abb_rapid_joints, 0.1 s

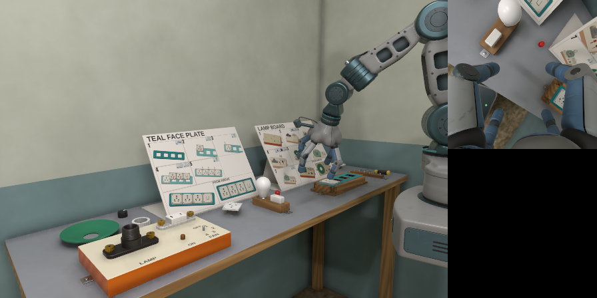R joints 78 -91 3 131 15 28 111, 457 -158 151, 33 -15 -93, -30 -95 5, 117, tips 0 -67 158, 68 0 158, 0 69 158, -68 0 158. Torso joints 592. Base. Camera 66 861 374, 60 -78 -15, -79 -61 -2
MoveAbsJ [77.6,-90.5,2.7,130.9,14.7,28.3,110.6], vmax, fine, tool0;
g_MoveTo 116.7;
Set_thumb [0.0,-66.6,157.6];
Set_index [67.5,0.0,157.6];
Set_middle [0.0,69.2,157.6];
Set_ring [-67.6,0.0,157.6];
Set_torso [591.7];
Set_base [0.0,0.0,0.0];

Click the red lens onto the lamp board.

MoveAbsJ [77.1,-95.5,-2.1,134.1,20.9,19.8,116.2], vmax, fine, tool0;
g_MoveTo 95.3;
Set_thumb [0.0,-54.4,157.6];
Set_index [55.5,0.0,157.6];
Set_middle [0.0,57.6,157.6];
Set_ring [-55.5,0.0,157.6];
